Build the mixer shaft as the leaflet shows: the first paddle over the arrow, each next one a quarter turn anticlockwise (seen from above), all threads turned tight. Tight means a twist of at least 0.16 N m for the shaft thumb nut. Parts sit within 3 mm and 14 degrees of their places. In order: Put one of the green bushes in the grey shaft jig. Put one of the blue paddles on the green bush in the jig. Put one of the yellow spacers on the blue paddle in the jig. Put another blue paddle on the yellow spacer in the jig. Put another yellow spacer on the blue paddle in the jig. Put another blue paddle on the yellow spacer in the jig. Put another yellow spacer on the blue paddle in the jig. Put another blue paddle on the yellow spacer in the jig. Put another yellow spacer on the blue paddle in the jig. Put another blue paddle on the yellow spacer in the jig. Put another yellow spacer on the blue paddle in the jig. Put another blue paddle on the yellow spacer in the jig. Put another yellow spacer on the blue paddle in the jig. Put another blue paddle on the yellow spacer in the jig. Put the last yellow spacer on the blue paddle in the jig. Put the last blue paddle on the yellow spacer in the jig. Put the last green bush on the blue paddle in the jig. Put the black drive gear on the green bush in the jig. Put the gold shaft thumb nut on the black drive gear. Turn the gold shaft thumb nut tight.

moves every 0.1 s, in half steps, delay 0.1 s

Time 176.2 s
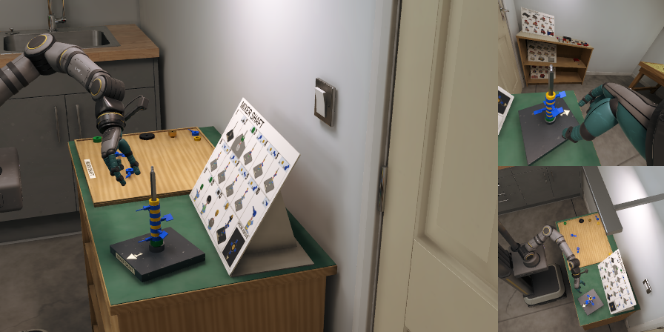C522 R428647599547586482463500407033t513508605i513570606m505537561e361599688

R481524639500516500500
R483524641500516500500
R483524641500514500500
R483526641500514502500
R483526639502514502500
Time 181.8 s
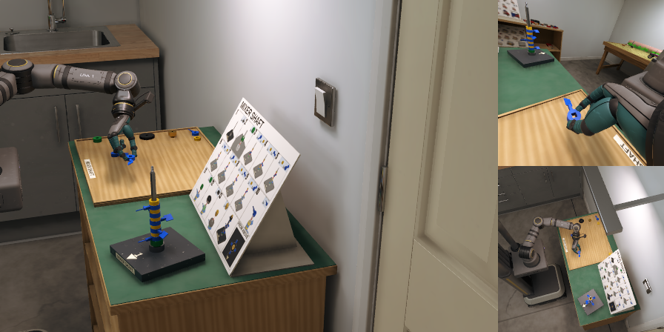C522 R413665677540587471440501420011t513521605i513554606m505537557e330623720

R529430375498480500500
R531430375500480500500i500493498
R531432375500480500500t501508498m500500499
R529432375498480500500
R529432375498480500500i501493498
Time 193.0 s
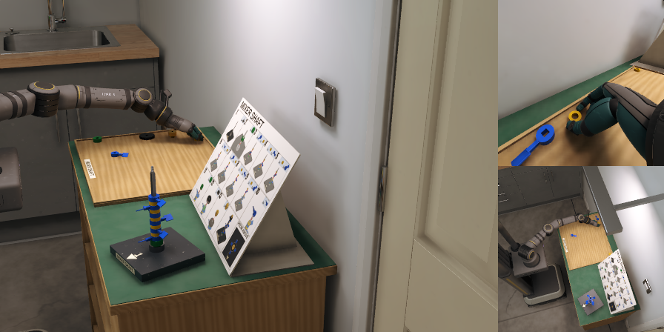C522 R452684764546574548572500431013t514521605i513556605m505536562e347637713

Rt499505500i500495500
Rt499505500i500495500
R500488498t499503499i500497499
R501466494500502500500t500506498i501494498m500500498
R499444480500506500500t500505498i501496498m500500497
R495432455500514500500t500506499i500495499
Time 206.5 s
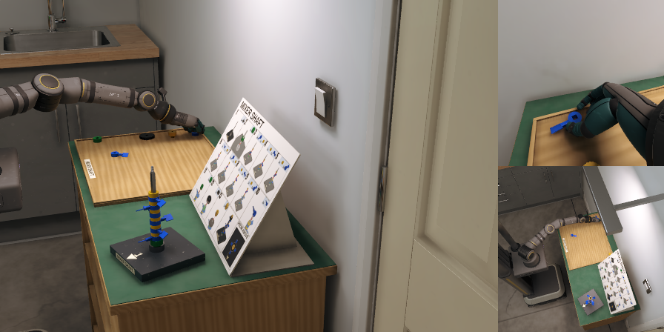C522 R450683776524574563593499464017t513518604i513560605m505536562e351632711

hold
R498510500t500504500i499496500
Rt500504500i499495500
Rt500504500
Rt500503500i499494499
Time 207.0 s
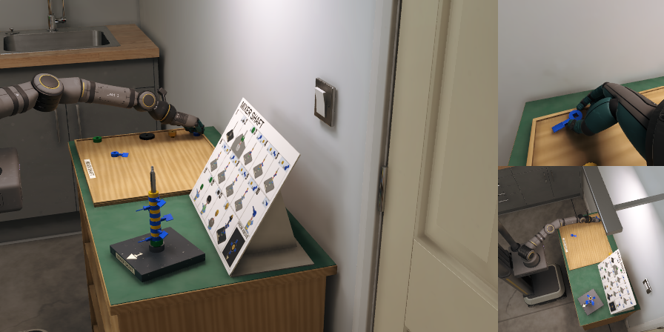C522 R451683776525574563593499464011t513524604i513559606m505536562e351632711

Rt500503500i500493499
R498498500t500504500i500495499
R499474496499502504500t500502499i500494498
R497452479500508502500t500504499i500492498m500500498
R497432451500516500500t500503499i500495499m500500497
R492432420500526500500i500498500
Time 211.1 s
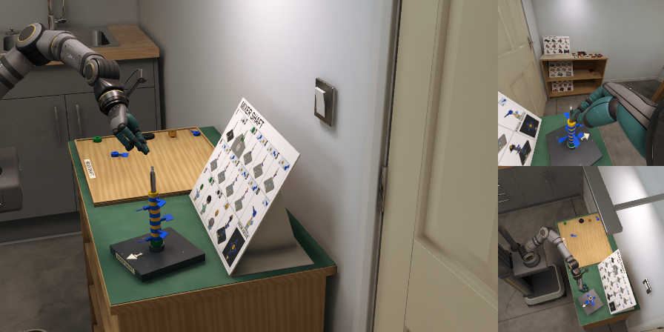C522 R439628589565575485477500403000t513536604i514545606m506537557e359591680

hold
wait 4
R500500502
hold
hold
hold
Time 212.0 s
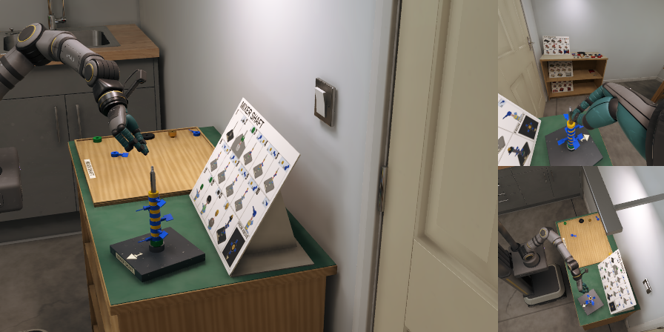C522 R439628589565574484477500403000t513535603i515545606m506537557e360591680

hold
R500504524500498500500t500501500i500500499
R502508555500496500500t500489501i499511501m500500502
R502514593500494500500t500476501i498523501m500500504
R502518620500492500500t500474500i498525500m500500505
R504522636500490500500i499517499m500500503
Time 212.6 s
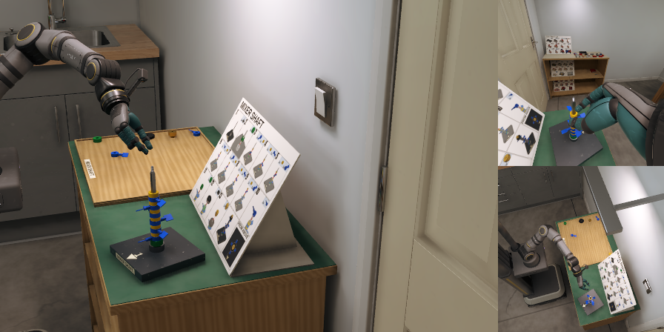C522 R439629598565574486479500402014t513522605i513559607m506536560e357591684

R503522642500490500500i500507499
R505522644500490500500t500497500
R503522644500490500500
R503522644500490500500
R503522644500490500500t500501500i499499500
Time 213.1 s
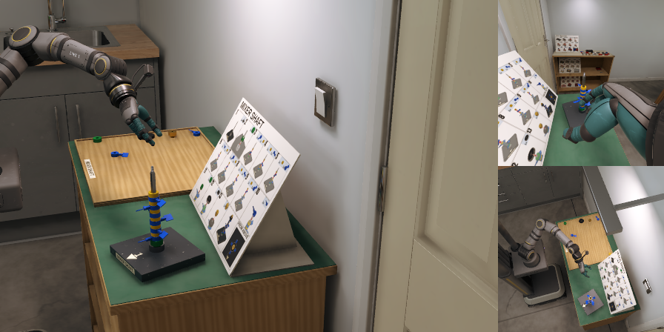C522 R440634626566574490486500401033t512508604i513570606m506536562e347596701

R505522644502490500500
R505522644502490500500i500499500
R505524644502488502500
R503524644500488502500
R503524644500486500500
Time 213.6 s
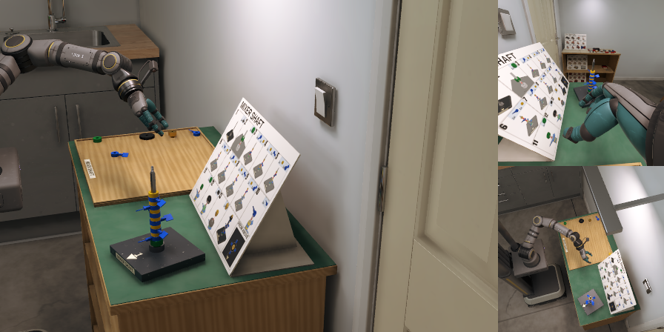C522 R440638656567574495493500400031t512509604i513570606m506536562e337604712

R503524642500484500500
R505524642500478500500e464534523
R505526640500472500500
R505528640502466500500
R504530638502462500500
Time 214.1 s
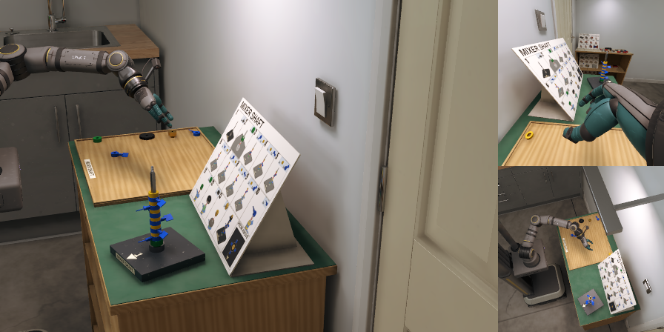C522 R441643685567574504507499400031t512509604i513569606m506536562e329612718

R504530638502456500500
R504532636500452500500
R506532634500450500500
R506532634500450500500
R506530634500450500500
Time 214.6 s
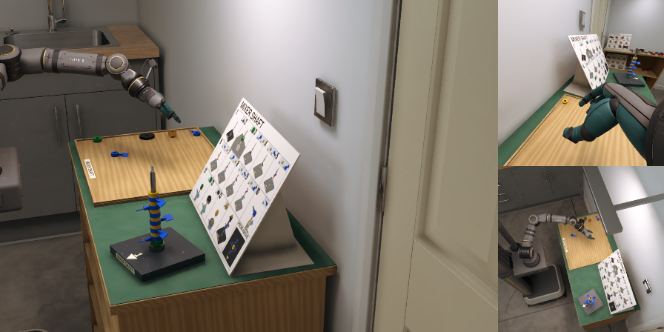C522 R442650714562574524537499407031t512509604i513569606m506536562e323613719

R506530634502448500500
R506530634502448500500
R508530633502448500500
R508532633500448500500
R508532635500448500500
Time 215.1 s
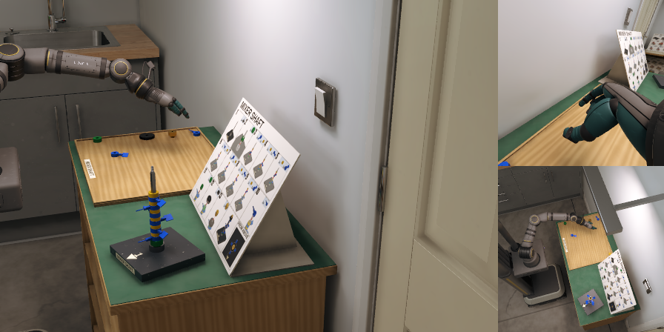C522 R443656742550574544567500426031t512509604i513569606m506536562e325612718

R508532635502448500500
R510534633502450500500
R514544623502452500500
R516558610500456500500
R519568578502466500500
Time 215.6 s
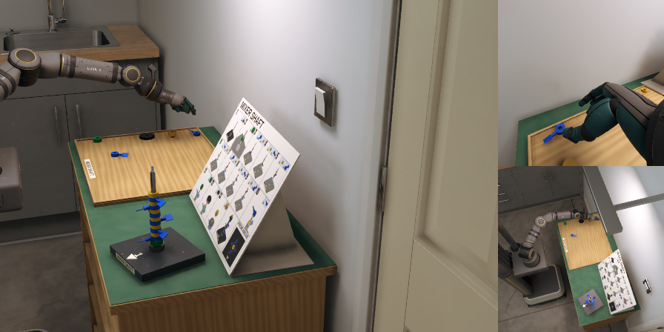C522 R444664769532575558588500453031t512509604i513569606m506536562e335615716

R517568547502478500500
R513548520
hold
R504510501
R503502496
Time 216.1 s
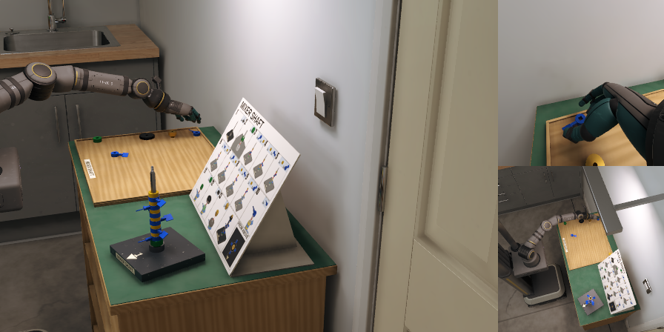C522 R446674778524574562593500464031t512509604i513569606m506536562e345624714

hold
hold
R513508494t500505500i500496500
R524520489
R531534484t500505500i500495500
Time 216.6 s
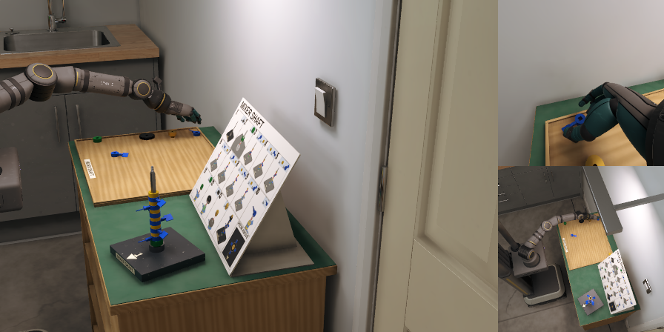C522 R447675778524574562593500464029t513511604i513568606m506536562e346625714

R529542484t500504500i500495500
R520544487t500504500i500494500
R513540492t500504500i500494500
R507528495t500504500i500494500
Rt500504500i500494500
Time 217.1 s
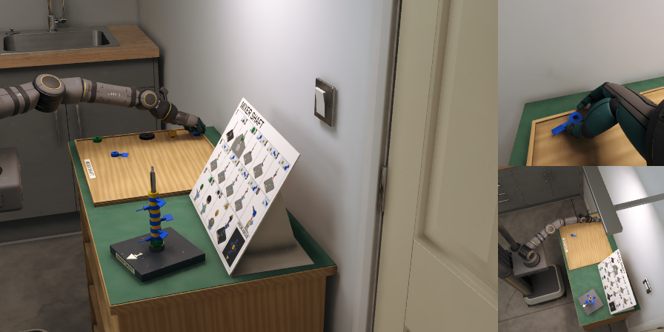C522 R452683775524574563593500464018t513517604i513559606m506536562e352632710

Rt500504500i499495500
R498512500t500504500i499494499
Rt500504500i500493499
Rt500504500
Rt500504500
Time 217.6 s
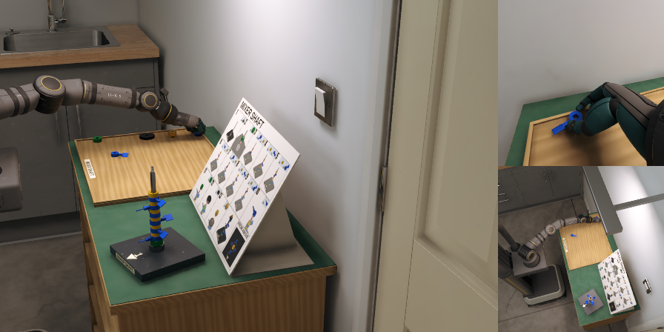C522 R452683775525574563593499464012t513522604i514557606m506536562e352633710

Rt500499500
R496498499i500493499
R496474497499502504500
R497452481499508504500t500502500i499497499
R495434455500516502500t500508499i499497499m500500499
R492432420500526500500t500506499i500498499m500500498e437426529
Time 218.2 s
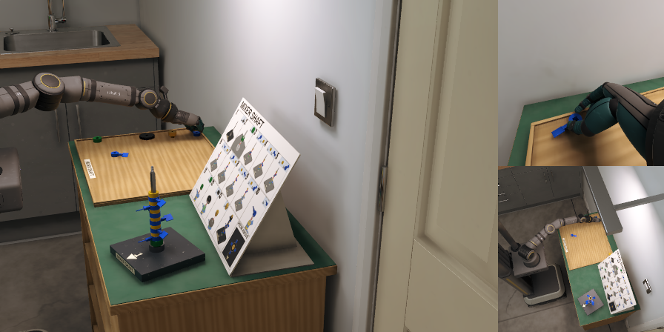C522 R452680775525574562593500463010t513521605i514551605m506536562e351630711

R488438393500536500500t500501500i500499500m500500501
R487440373500544500500t500503501i500497501m500500501
R488440363500548500500
R489440361500550500500t500504500i500495500
R489440361500550500500t500506499i501493499
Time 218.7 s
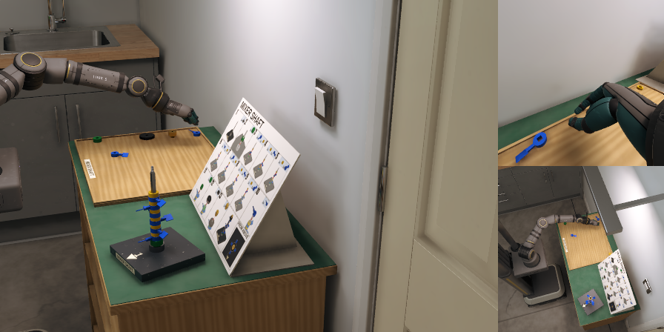C522 R450668755539574555582500442002t513528605i513549606m506536562e338616716

R489440361500550500500t500506499
R488440361500548500500t500505500
R488440361498548500500t500504500
R490440361498548500500t500504500
R490442363498550500500t500504499i501495499m500500499
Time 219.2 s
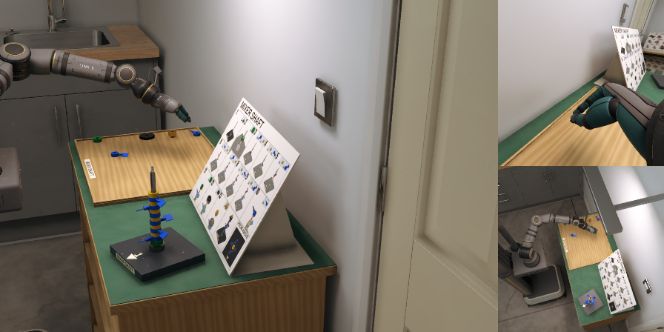C522 R448656727554574540559500419000t513533605i514544605m506536562e329611717

R490442363500550500500t500504498m500500498
R490442363500550500500t500504498i501494498m500500497
R490442363500548500500m500500497
R492444363500546500500
R492446363500544500500m500500498
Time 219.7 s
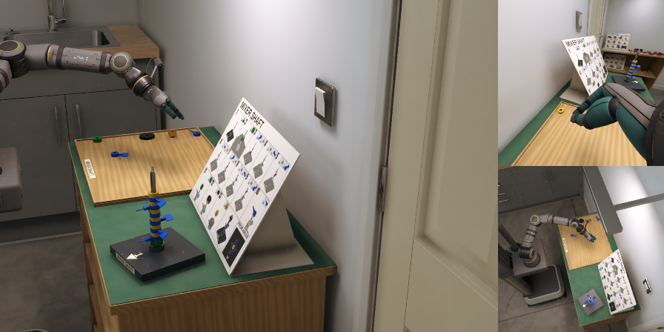C522 R446645699564574519528500404000t513534604i514542605m506536559e328609717

R492452361500542500500
R491456359500540500500e538498488
R491460357498536500500e541494484
R491464357498532500500e548492479
R491470355498530502500i501496499
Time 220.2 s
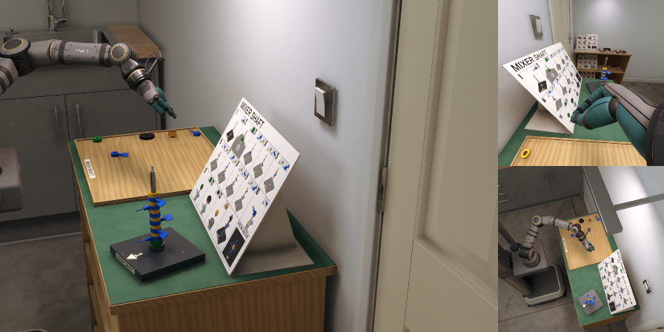C522 R444635671567574500500500400000t513534604i514542605m506537558e335607714

R492474353500526500500
R492480353500522500500t500504499
R492482353500518500500
R492488351500516500500
R492492351500514500500
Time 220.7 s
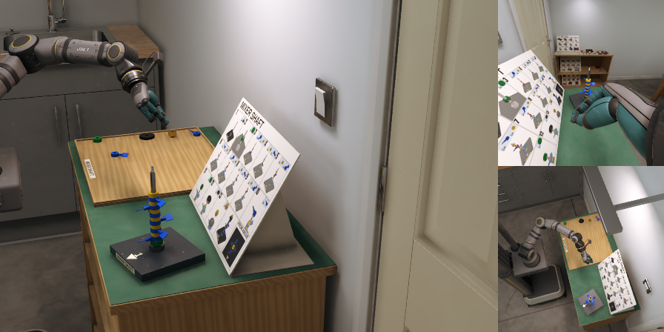C522 R443630641566574488483500402000t512533605i515542605m506536558e344603707

R492494349500512500500
R492494351500510500500t500504498
R492494351498510500500
R492496353498510500500i500497499
R492496363500510500500
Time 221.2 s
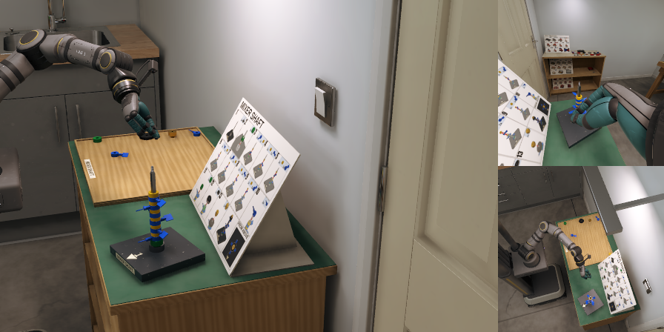C522 R441629611564575483474500403000t512533604i515542605m506536558e355598695

R493496384500508498500t500503499
R494496416
R497498453
hold
hold
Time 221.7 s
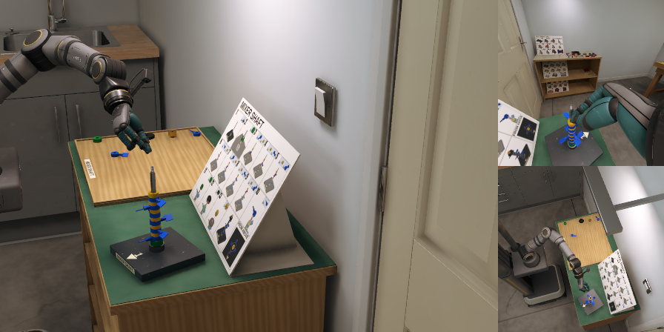C522 R440628589564574480470500405000t512533604i514542605m506536558e362595682

hold
Ri501498499
R499500504
R500502524500494500500t500496500i500506501m500500501
R502504553500488500500t500484501i498521503m500500503
R503506589500480500500t500476500i498530501m500500505
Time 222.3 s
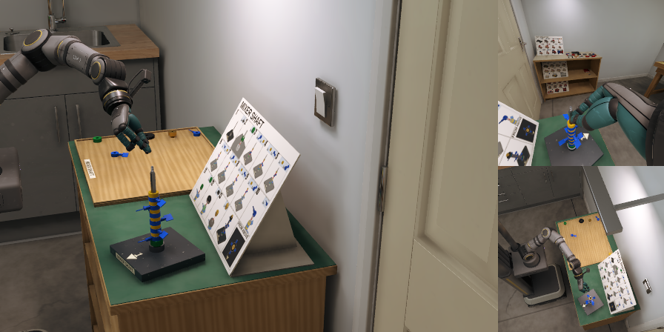C522 R439628590564574480470500405000t512532604i515541605m506536558e362595682

R503508616500474500500
R502508632500470500500
R501510640500468500500
R503512642500468500500
R503512642500468500500t501500500i500500499
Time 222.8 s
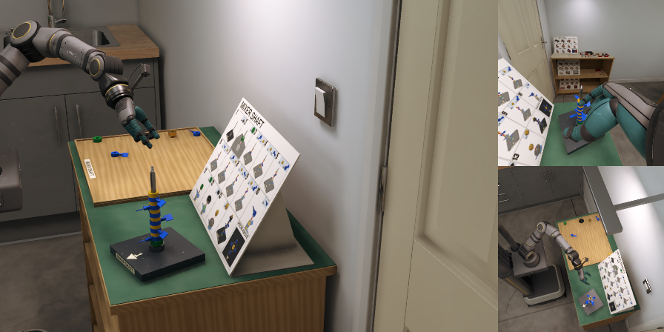C522 R440630612567574491487500401032t512508604i513570606m506536562e350591693

R503512642502466502500e433496545
R503510642502466502500i500499499e436498539
R503512642502466502500t500501500e438498533
R505512642500468500500e441498528
R505512642500468500500e444500522
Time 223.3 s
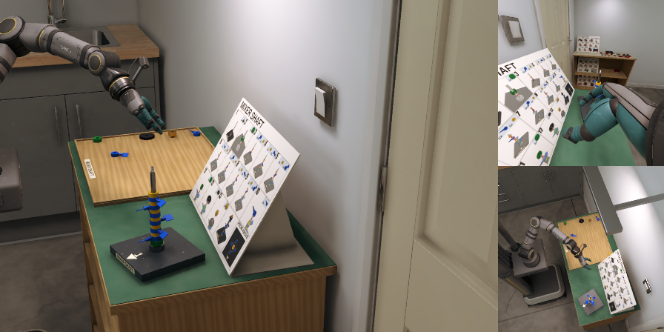C522 R441632641567574506510500400032t513508604i513570605m506536563e337590702

R505512642500468500500e449502519
R505514640500466500500e455504518
R505516640502466500500
R505520640502466500500
R505524640502466500500
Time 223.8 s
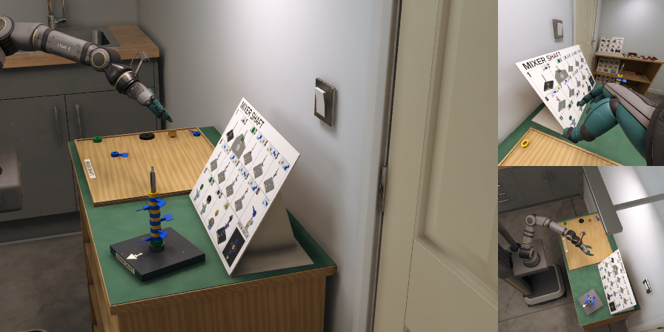C522 R441635670564574521532499405032t513509604i513570605m506536563e327591706

R503528640500466500500
R504532638500466500500
R506536638500468500500
R506540636500468500500
R506542636500468500500
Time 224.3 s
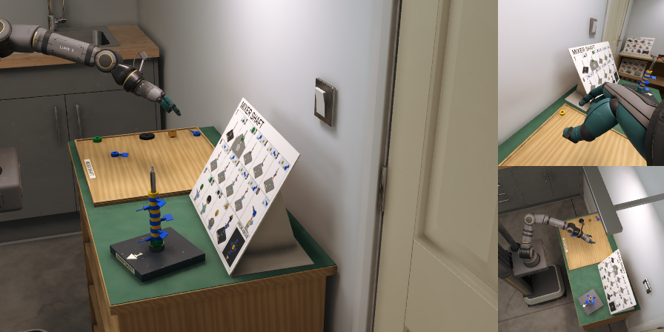C522 R442640699557574535553500415032t513509604i513570605m506536563e323593709

R506542636500466500500
R506542636502466500500
R506542636502466500500
R506544636502466500500
R506544636500466500500
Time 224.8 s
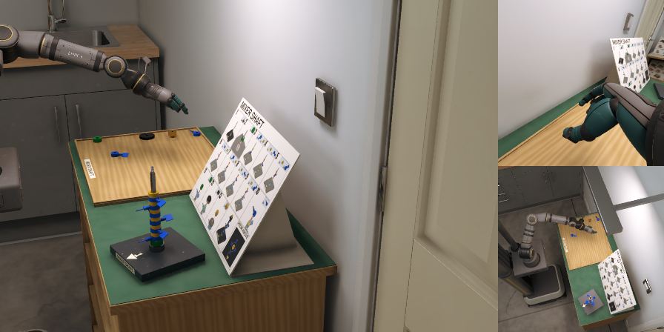C522 R443649728548574547571499429032t513509604i513570605m506536563e325598712

R506544636500466500500
R506542636500468500500
R506544634502468500500
R506548632502468500500
R510558625502468500500
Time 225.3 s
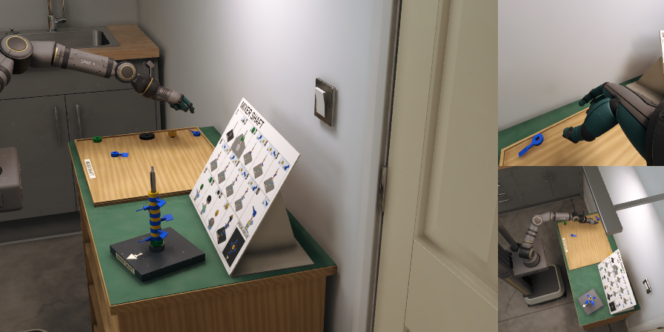C522 R444658756536575556585499447032t513509604i513570605m506536563e332607714

R514568611502472500500
R516574579502480500500
R515570547500486500500
R511550520
hold
